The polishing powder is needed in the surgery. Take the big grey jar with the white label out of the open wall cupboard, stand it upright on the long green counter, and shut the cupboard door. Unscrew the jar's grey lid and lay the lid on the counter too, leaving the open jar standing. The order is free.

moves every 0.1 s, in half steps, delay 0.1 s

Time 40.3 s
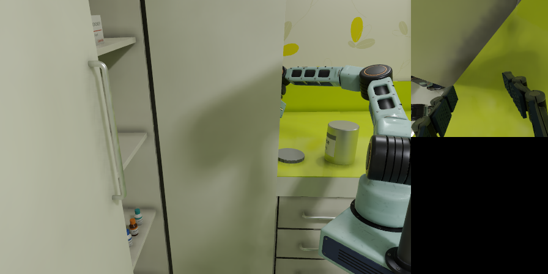C522 R541626534462583460428500569065e630563498

R423488437480498520460
R426488430480498520460
R435490426483498517471e504528505
R448492419486498514500e511526502
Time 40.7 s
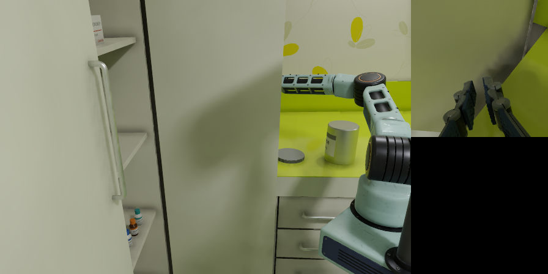C522 R525624519451570447427500568007e627569500

R459494411491498510500
R472496404495498504500
R476496398498496501500
R469496390498494501500
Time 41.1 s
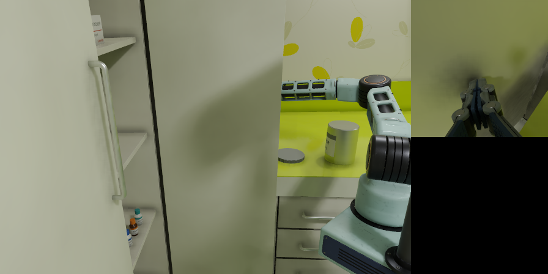C522 R517623500448564443426500567000e631570500

R465500402
R459502411500500500500e487486501
R449500417500504500500
R440498416498506501500
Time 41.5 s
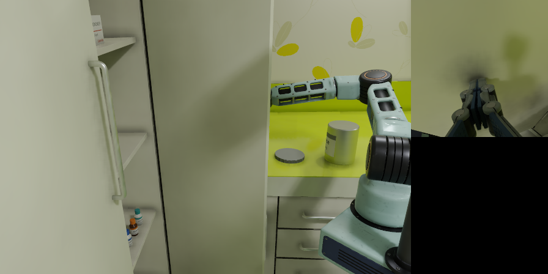C522 R509623479449564443425500566000e630566499

R433500421498510501500
R428500429500512500500
R423500439501514502500
R415500447501518502500
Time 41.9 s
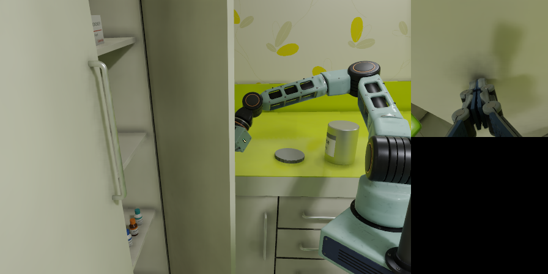C522 R494623462445564447431500572000e620560499

R412500454500520500500
R413500463500522500500
R419500473500522500500
R430500484501520502500
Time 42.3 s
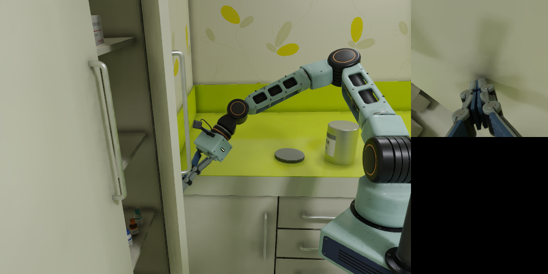C522 R475623452437564456442500582000e603550497

R436498490501520502500
R445500495500518500500
R457500499500516500500
R467500502500512500500
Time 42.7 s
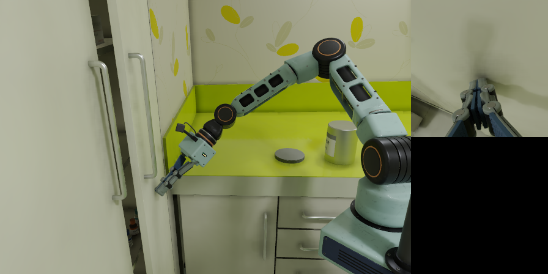C522 R462623450432564464454500589000e589541491

R477500502501508502500
hold
R500500500
hold
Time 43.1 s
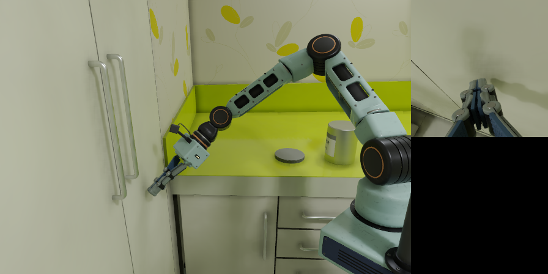C522 R458623450430563468458500591000e584538488

R500500500
R518494502502500499540
R548484503500500500540
R573476506500500500540
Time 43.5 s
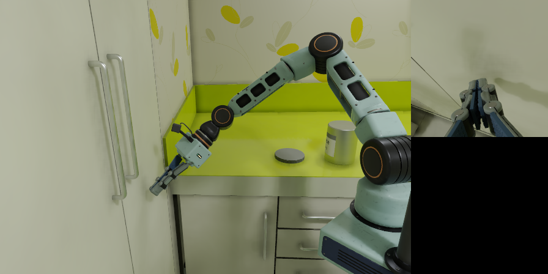C522 R459623450430564468458499591000e585537487

R582474507500500500540
R584476507500500500540
R579478506500498500540
R568480504500498500540
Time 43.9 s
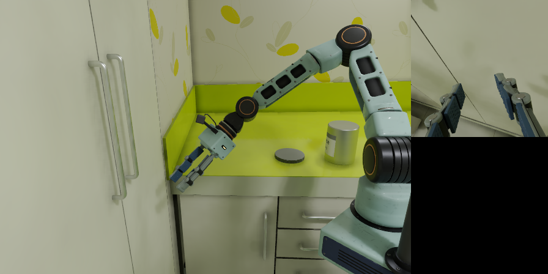C522 R479617452429564469459499591057e603533487

R555484503499498498540
R535488502497498499540
R513496501498500501540
R501500502500500500531
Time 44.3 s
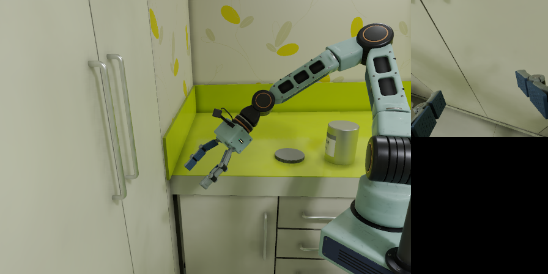C522 R489614453430564468459500591114e617532485

hold
R500500500
hold
hold
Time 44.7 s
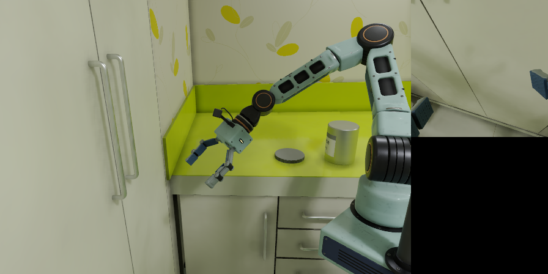C522 R489614453430564469459500591138e618532485

hold
hold
hold
hold
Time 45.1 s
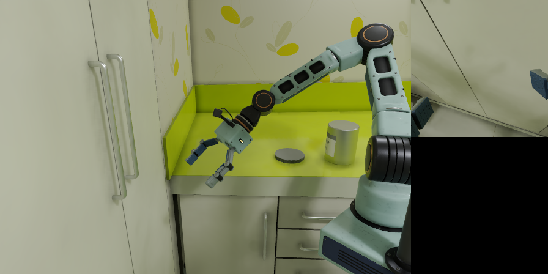C522 R489614453430564469459500591138e618532485

hold
hold
hold
hold
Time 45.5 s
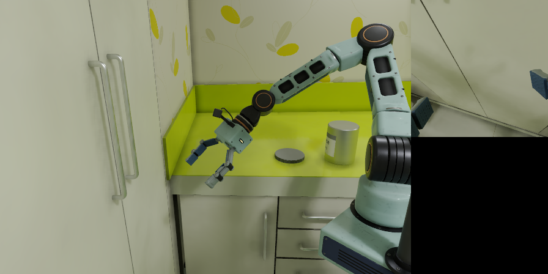C522 R489614453430564469459500591138e618532485

done
